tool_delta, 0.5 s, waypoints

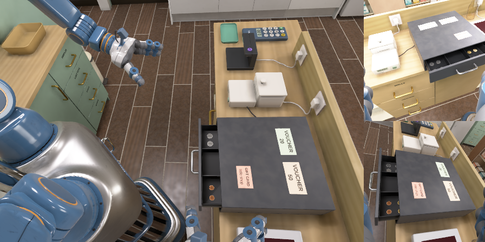R 44 478 63, 37 39 84, 92 -30 -27, 115, tips 0 -72 116, 15 70 117, -15 70 117. L -145 470 524, 86 42 -29, -33 3 -94, 115, tips 0 72 116, 15 -71 117, -15 -71 117. Camera 795, -7 84 54, 100 8 0

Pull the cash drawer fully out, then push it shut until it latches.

L490506511501499487480t500488500i500514500m500514500
